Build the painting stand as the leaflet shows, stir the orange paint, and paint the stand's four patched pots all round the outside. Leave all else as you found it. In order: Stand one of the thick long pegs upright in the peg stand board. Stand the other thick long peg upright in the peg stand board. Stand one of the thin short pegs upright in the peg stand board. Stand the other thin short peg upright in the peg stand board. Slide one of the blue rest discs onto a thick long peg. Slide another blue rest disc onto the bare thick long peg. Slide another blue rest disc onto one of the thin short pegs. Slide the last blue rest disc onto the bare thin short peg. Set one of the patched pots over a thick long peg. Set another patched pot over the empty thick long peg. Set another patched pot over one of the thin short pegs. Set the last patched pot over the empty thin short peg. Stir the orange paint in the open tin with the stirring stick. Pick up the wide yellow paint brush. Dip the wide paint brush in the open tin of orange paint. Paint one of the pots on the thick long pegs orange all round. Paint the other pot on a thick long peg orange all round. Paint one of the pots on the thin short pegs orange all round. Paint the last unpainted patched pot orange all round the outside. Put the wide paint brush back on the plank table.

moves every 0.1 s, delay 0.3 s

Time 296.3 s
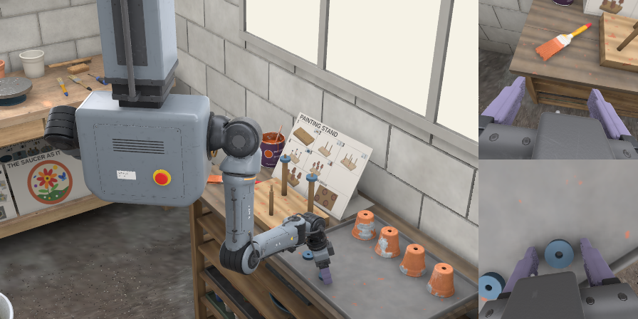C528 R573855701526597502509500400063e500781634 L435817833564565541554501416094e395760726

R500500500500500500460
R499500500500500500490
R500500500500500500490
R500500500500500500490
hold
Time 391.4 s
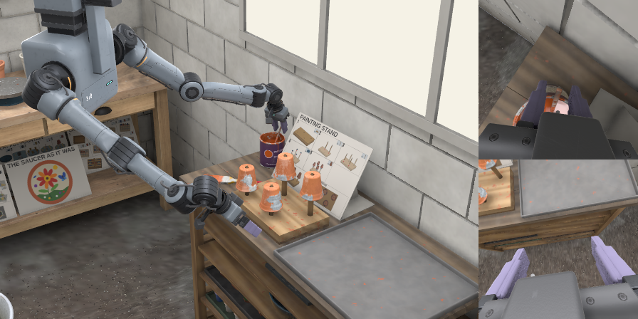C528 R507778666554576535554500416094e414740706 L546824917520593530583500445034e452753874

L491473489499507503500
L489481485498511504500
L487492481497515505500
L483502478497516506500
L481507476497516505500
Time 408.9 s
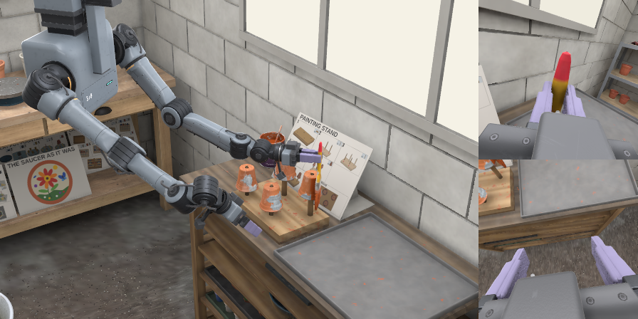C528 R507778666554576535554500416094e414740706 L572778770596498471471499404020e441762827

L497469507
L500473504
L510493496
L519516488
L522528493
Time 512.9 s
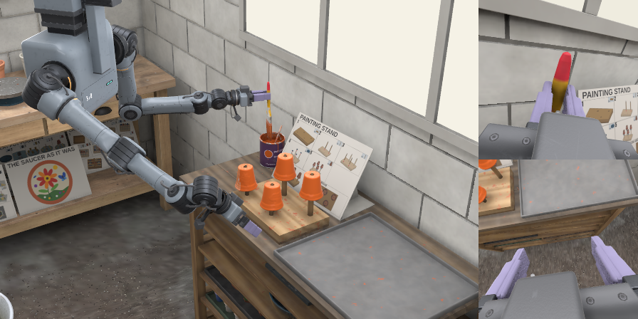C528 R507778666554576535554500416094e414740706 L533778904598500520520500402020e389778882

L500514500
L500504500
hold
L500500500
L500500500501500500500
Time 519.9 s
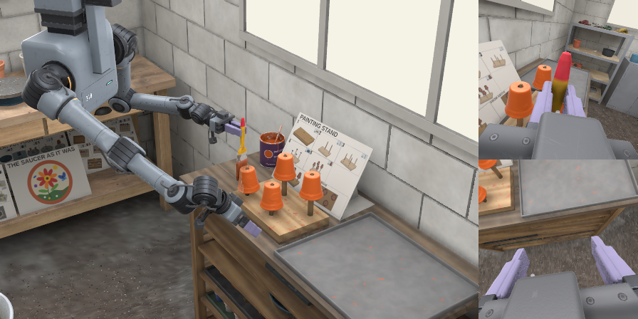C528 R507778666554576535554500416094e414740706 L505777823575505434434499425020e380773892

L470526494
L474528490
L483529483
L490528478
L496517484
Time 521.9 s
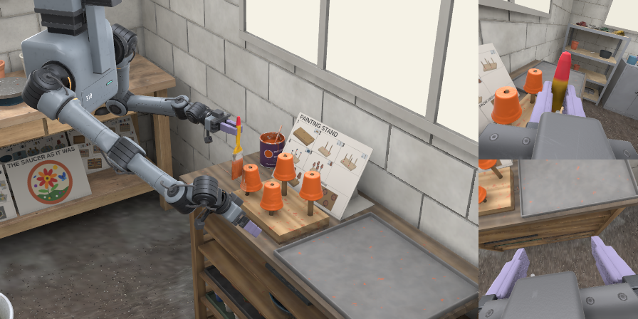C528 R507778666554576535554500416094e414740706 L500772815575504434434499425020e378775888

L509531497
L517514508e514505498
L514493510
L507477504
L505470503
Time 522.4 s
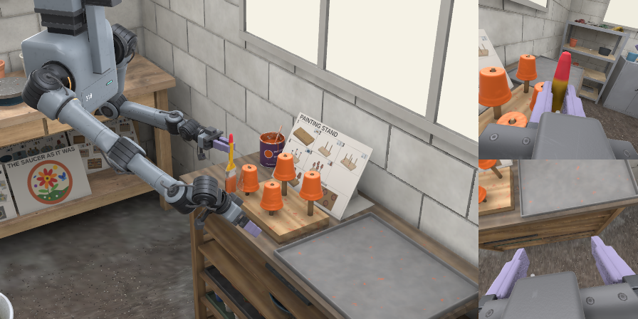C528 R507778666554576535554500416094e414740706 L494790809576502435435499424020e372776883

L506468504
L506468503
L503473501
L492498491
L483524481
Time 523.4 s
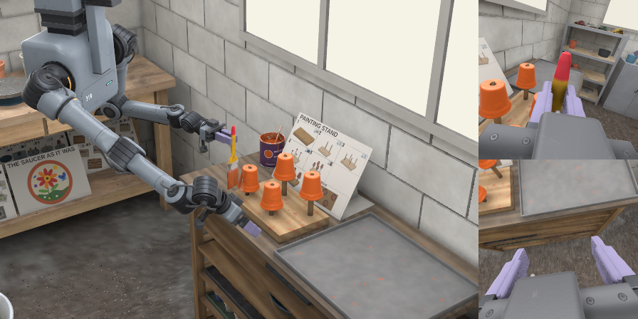C528 R506778666554576535554500416094e414740706 L496782807576503435435499424020e373777881

L504478507
L504470505
L505469506
L504468506
L502472502
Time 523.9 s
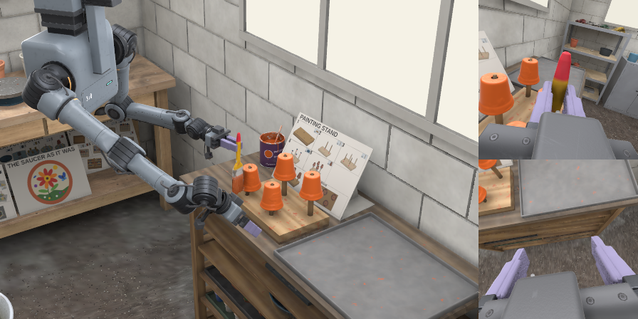C528 R507778666554576535554500416094e414740706 L501786809575503434434499425020e378778882

L498497489
L494524477
L498540476
L505542486
L508530504
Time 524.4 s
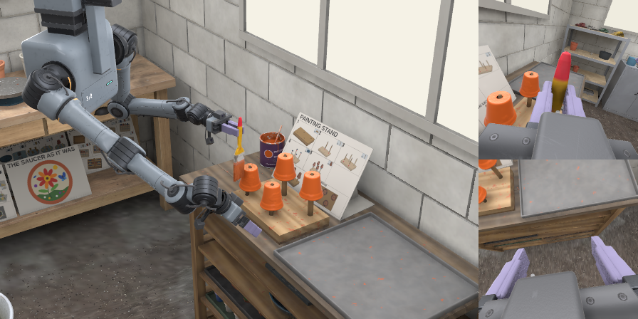C528 R507778666554576535554500416094e414740706 L502774809575504434434499425020e380777883

L506513518
L503493516
L502478508
L502470505501499500500
L502468507
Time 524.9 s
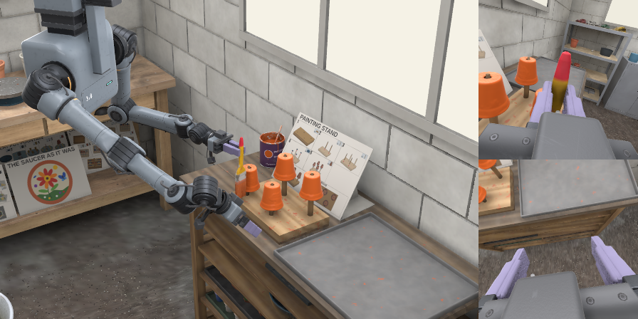C528 R507778666554576535554500416094e414740706 L503790806575503434434499425020e381779879

L502468507
L501469504
L499471496
L498475487e504503492
L497482485
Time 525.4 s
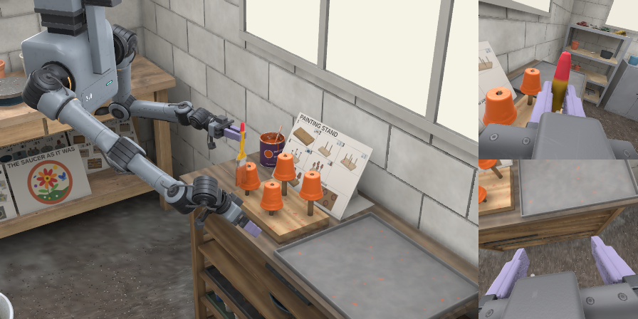C528 R507778666554576535554500416094e414740706 L504775809576504435435498424020e382777883

L497489488
L498491491
L498492491
L499495494
hold
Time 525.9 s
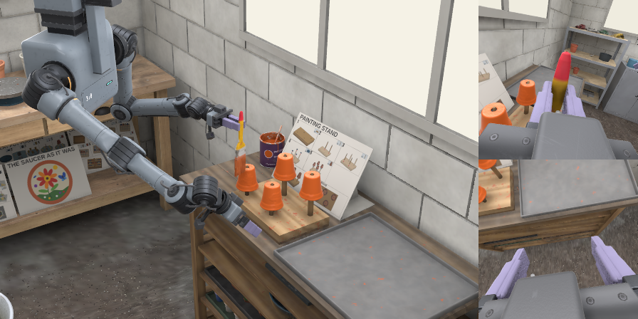C528 R507778666554576535554500416094e414740706 L503764804576504435435499424020e383778881

hold
L500500500
hold
L501500501
L508498505500498499500
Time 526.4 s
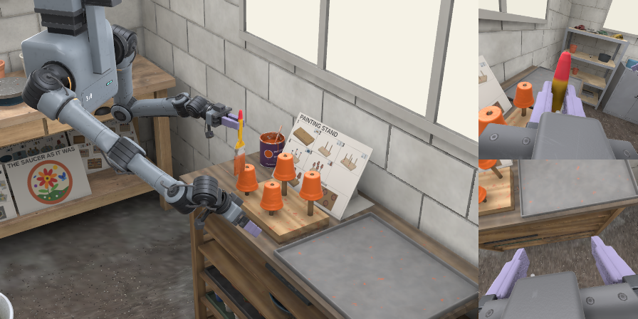C528 R507778666554576535554500416094e414740706 L502761802576504435435499424020e384779880

L518496511502496498500
L529494517503493498500
L537494524505490499500
L540496529506488500500
L539500532507487502500
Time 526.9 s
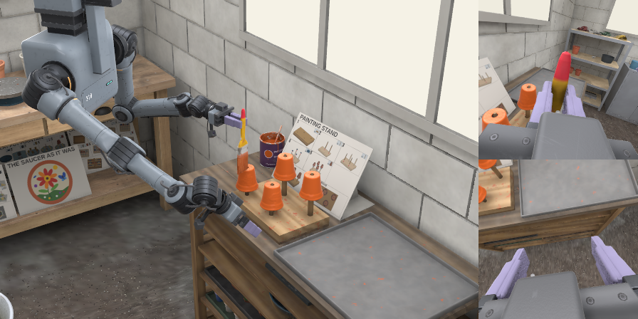C528 R507778666554576535554500416094e414740706 L506760804578503437437501422020e386779879

L533506532508486506500
L526511530508486509500
L517516527508488511500
L510519524507489512500
L505522522507490513500
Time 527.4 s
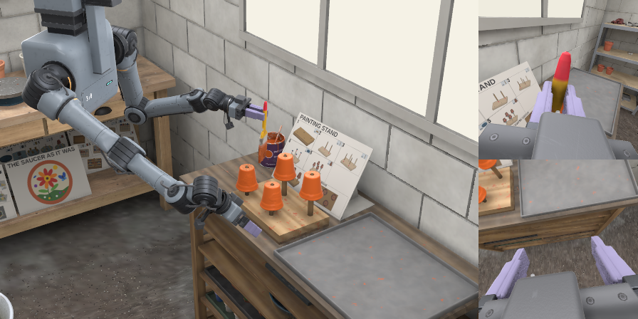C528 R507778666554576535554500416094e414740706 L527760820589512457456510411020e398780877

L501524520506490514500
L497526519506491515500
L494528517505492515500
L493529516505492515500
L491531515505493516500
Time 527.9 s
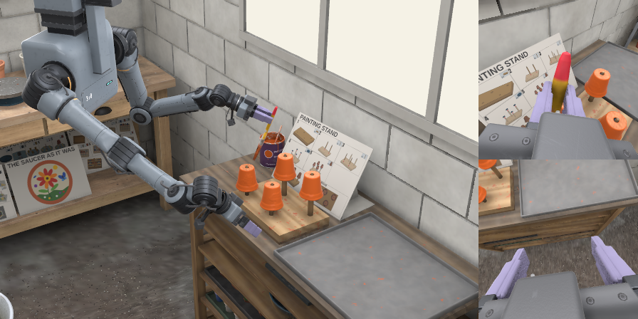C528 R507778666554576535554500416094e414740706 L533771833590538480472515405020e403779876

L489532514504494517500
L487534514503494517500
L487536513503494517500
L486536513503495517500
L485537512502495517500
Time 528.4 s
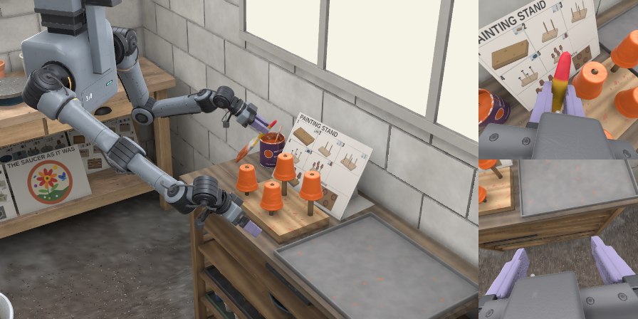C528 R507778666554576535554500416094e414740706 L528788842576565496481517403020e405779875

L485539512502495517500
L485540512501496518500
L485541512500497518500
L485543511499498518500
L486543512498498518500
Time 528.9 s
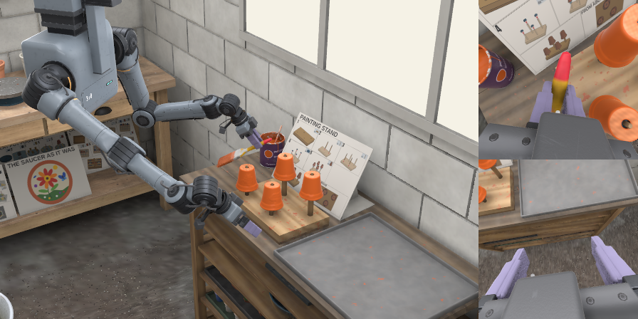C528 R507778666554576535554500416094e414740706 L520809849551585507485517403020e407780869

L488544513497499518500
L489545511496500517500
L492541510496500515500
L493536508496501513500
L496528506497501508500
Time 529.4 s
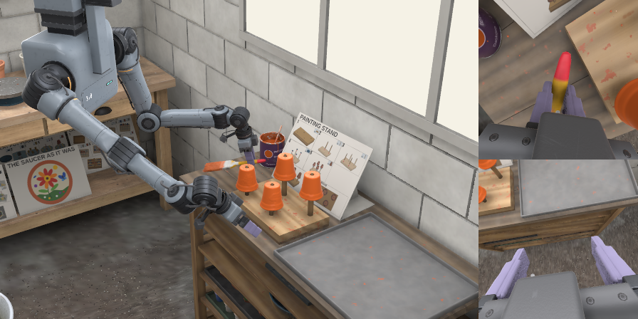C528 R507778666554576535554500416094e414740706 L513833856519598506484509402020e412780860

L498523504499500504500
L499520502500500502500
L500517500
L500510500
hold
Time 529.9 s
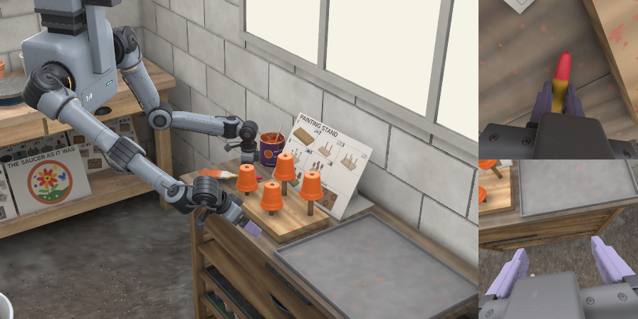C528 R507778666554576535554500416094e414740706 L510852860499600500482500402020e422777858

hold
L499501500500500500530
hold
hold
hold
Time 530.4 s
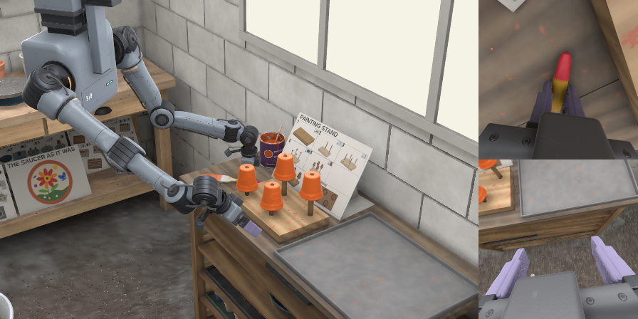C528 R507778666554576535554500416094e414740706 L510857860498600500482500402020e424776859

hold
hold
L500498500
L500490500
L501481500500500499500
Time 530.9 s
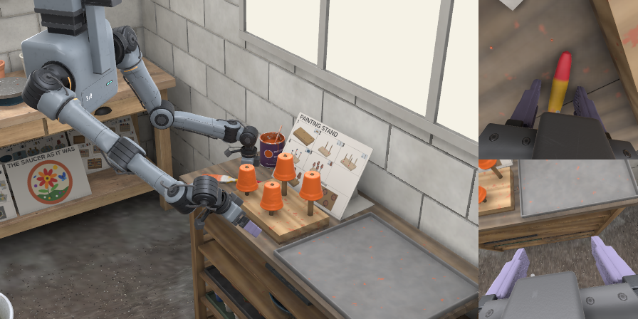C528 R507778666554576535554500416094e414740706 L509857860498600500482500402050e424776859

L502475500500499495500
L501475500501499490500
L499479502502499486500
L497483504501498484500
L494484506501498484500
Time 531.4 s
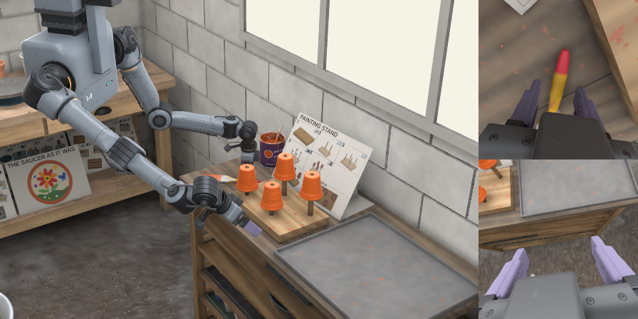C528 R507778666554576535554500416094e414740706 L510850860502600500483500401050e420778858

L492484508501499483500
L489484510500500483500
L487482513500500483500
L485480514499500483500
L484479516498501483500
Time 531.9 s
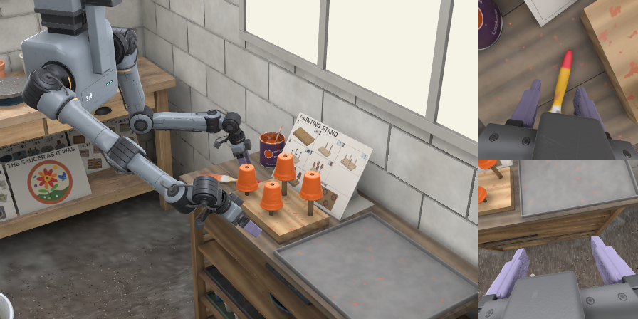C528 R507778666554576535554500416094e414740706 L508839863531595502486507401050e400782861

L483476517497501483500
L484473519497501483540
L486471519495501485540
L488471517493502487540
L492475512494502491540
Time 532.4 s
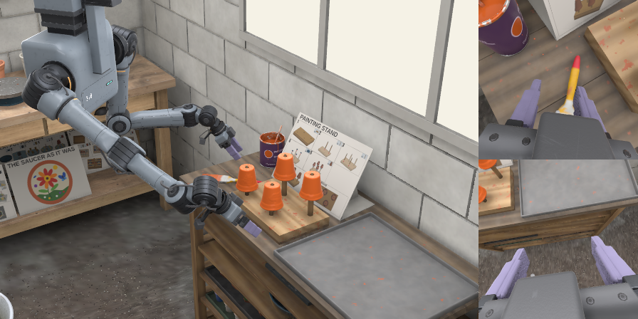C528 R507778666554576535554500416094e414740706 L499827871560580499488508401050e378782857

L495482508495502495540
L499490504497501497527
hold
hold
hold
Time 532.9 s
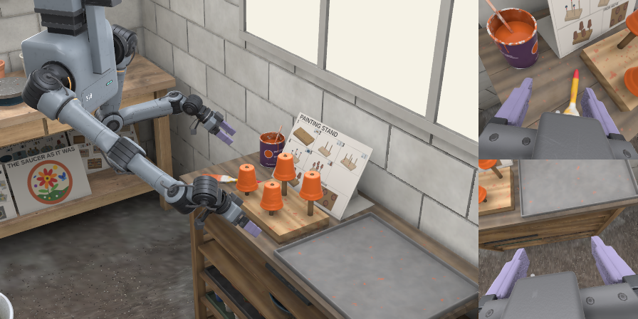C528 R507778666554576535554500416094e414740706 L494813879575565490486500401081e371781858

hold
hold
L504499495504501500500
L508497489509502500500
L512496483513504500500
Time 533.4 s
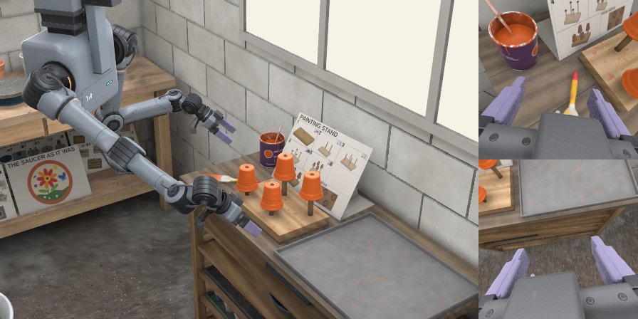C528 R507778666554576535554500416094e414740706 L494812879576565489486500401094e371781858

L516494479516505500500
L518493477517506501500
L519492477517506502500
L520490477517507503500
L521490476516508504500
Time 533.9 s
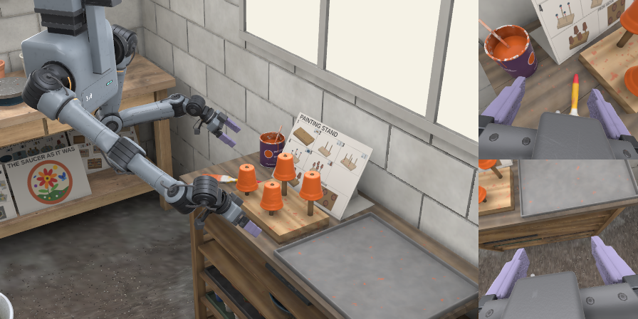C528 R507778666554576535554500416094e414740706 L499811872575566497480518404094e371781855

L523489477515509505500e533501534
L524488477514509506500
L525488478513510507500
L526487479512511508500
L527485480511512509500
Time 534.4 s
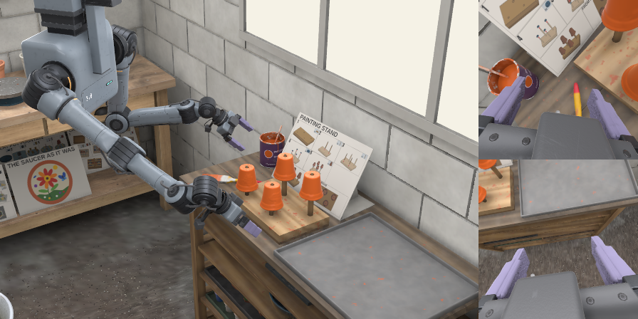C528 R507778666554576535554500416094e414740706 L510805859572570507465545418094e382782864

L526484481509513509500
L525485481507513509500
L525485482507514510500
L525484484506515509500
L524485485504515509500
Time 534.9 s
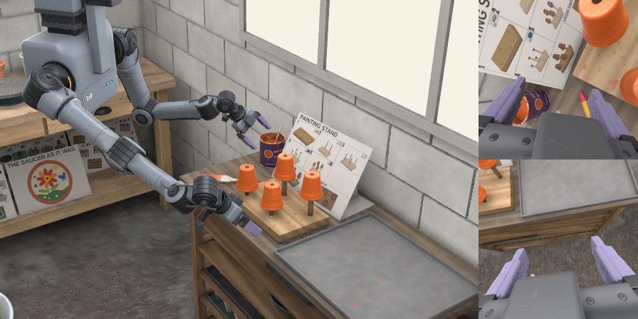C528 R507778666554576535554500416094e414740706 L524798847562578509441554440094e408779872

L522486486504515510500
L521485488504515509500
L519485490503515509500
L518486490502515509500
L517486491501515508500
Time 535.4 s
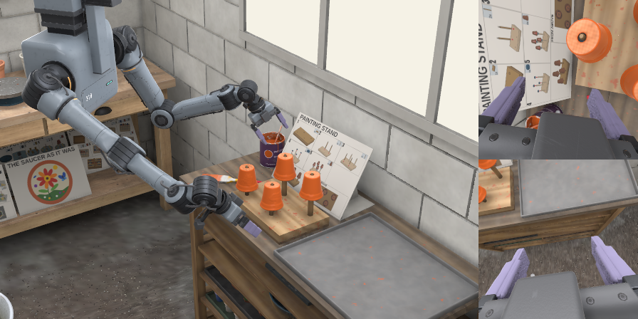C528 R507778666554576535554500416094e414740706 L538790838549587502418546466094e429774856

L515487493501516508500
L514487494501516508500
L513487494501516508500
L511488495501516508500
L510489496500516507500
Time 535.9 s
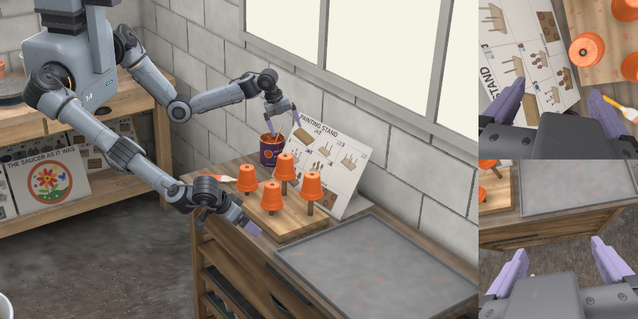C528 R507778666554576535554500416094e414740706 L547782833533594494406532495094e445763845

L509489497500517507500
L507489498500517507500
L506489499500516506500
L504490499500517506500
L502491499500517506500
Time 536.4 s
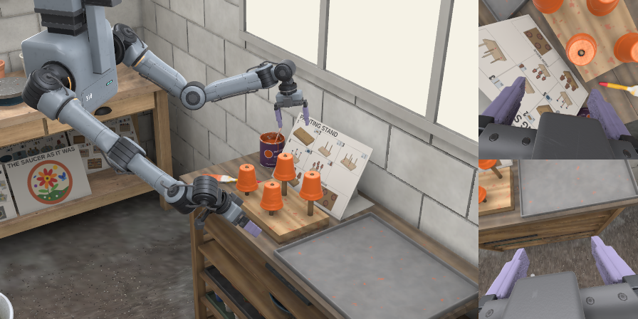C528 R507778666554576535554500416094e414740706 L553776830515598487405518526094e459747841

L501492500500517506500
L499493500501517506500
L498493502501516506500
L497494502500515505500
L497495502500512504500
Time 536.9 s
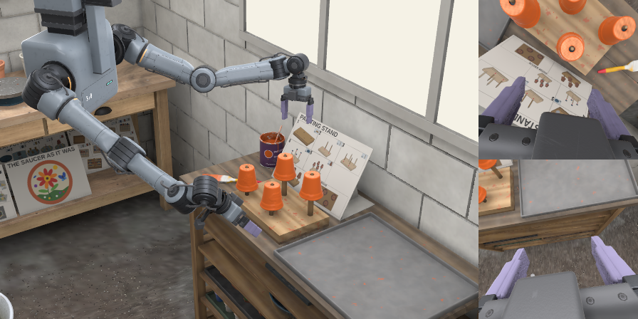C528 R507778666554576535554500416094e414740706 L555770829498599485417507556094e469731843

L498498500500506502500
hold
L499501500500500500500
hold
L500500500
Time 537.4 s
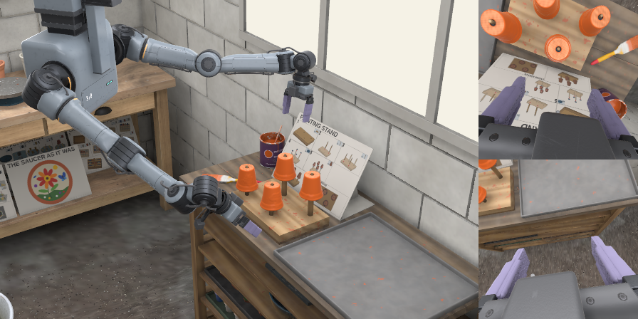C528 R507778666554576535554500416094e414740706 L554768830487598488433500574094e473718846

hold
hold
hold
hold
hold
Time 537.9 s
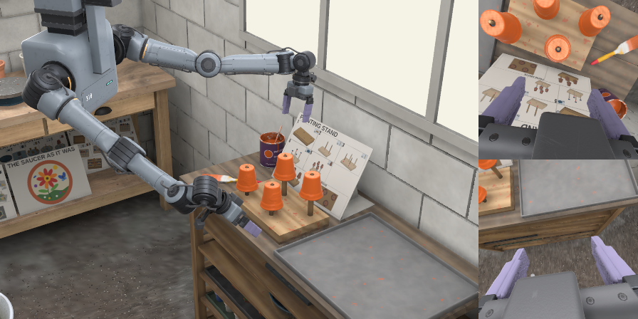C528 R507778666554576535554500416094e414740706 L554768830487598488433500574094e473719846

hold
hold
hold
hold
hold
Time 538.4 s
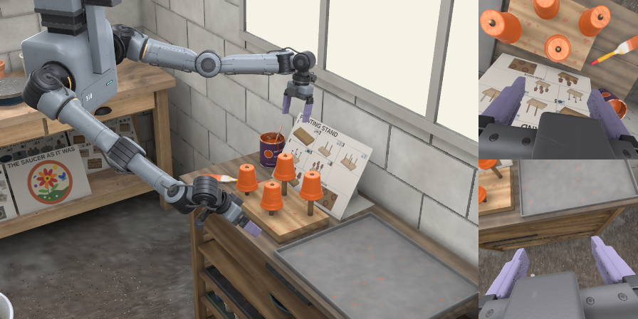C528 R507778666554576535554500416094e414740706 L554768830487598488433500574094e473719846

hold
hold
hold
hold
hold
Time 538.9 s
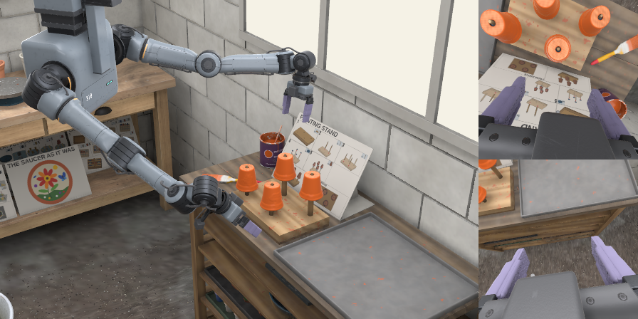C528 R507778666554576535554500416094e414740706 L554768830487598488433500574094e473719846

done
